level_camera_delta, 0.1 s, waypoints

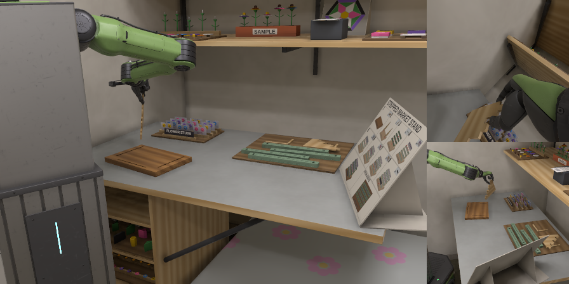R -310 339 1740, 13 89 44, -2 -45 90, 18, tips 15 24 124, 15 71 125, 6 44 63, -10 41 59. Base. Camera 559, -1 30 95, 100 3 0

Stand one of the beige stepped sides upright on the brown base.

R513502485495524496485t501509498i501491498m500500500r500500500 B500500500
